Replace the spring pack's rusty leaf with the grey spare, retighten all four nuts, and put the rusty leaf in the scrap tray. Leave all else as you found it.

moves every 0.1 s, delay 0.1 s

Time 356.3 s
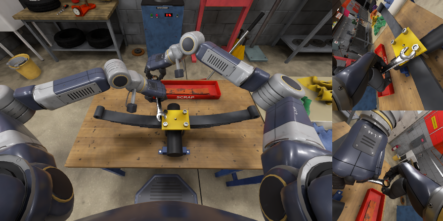C556 R487600370487596523401485505021t516528624i524564626m506562625r490543556l478541551e582569317 L491612344496597525402500482000t517460606i519450607m507455563r490457556l478458551e395564300 E500556

R489499499500493500500i499493498 L495500500500493500500e498498498
R496499499
L501499499
hold
hold
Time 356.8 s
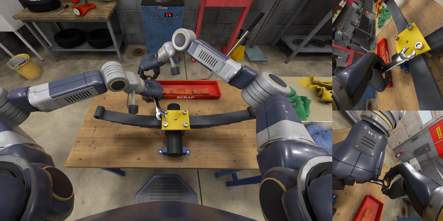C556 R481600370484596522401485494021t515527624i524564626m506562625r490543556l478541551e576569319 L488613345493597524404500471000t517460606i519450607m507455563r490457556l478458551e394564299 E500556

hold
hold
hold
R501499499
L501498498
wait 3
R496506496500497500500 L499506497500497500500
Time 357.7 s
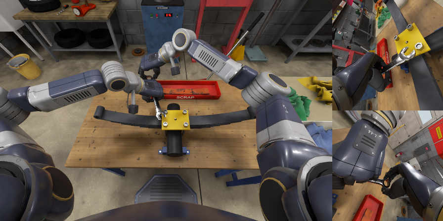C556 R481600370484596522401485494021t516527624i524564626m506562625r490543556l478541551e576569319 L488613345493597524404500471000t517460606i519450607m507455563r490457556l478458551e394564299 E500556

R492512493500494501500 L497512495500494500500
R495512492 L499511493
R500508493 L502508493
R504505493 L504505493
R505502493 L504502493
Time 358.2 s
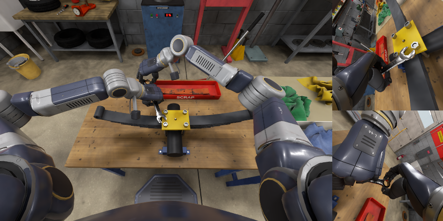C556 R479605367483596521402485489021t515527624i524564626m506562625r490543556l478541551e576574318 L488618343492597524406500466000t517460606i519450607m507455563r490457556l478458551e394567298 E500556

R505500496 L504500496
R505499500 L505499499
R509500502500503500500 L507499501500503500500
R515500503500507500500 L509499501500507500500
R518499502500509500500 L510499501500509500500e506496507
